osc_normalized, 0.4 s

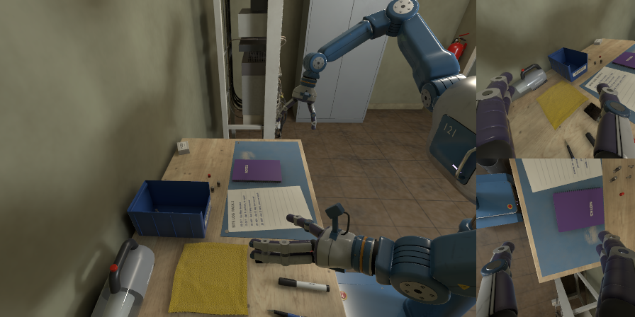R 516 -367 213, 22 22 -95, 97 -12 20, 126, tips 0 -75 146, 12 74 147, -12 74 147. L 629 232 266, 84 -45 -29, -53 -79 -32, 126, tips 0 75 145, 12 -74 147, -12 -74 147. Camera 672 556 683, 8 -81 -58, -100 -7 -3

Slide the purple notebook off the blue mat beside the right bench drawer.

[0.144, 0.127, 0.070, 0.133, -0.018, -0.681, -1.00, 0.000, 0.000, 0.000, 0.000, 0.000, 0.000, 0.000, 0.000, 0.000, 0.000, 0.000, 0.000, 0.000, 0.000, 0.000, -1.00, 0.000, 0.000, 0.000, 0.000, 0.000, 0.000, 0.000, 0.000, 0.000]
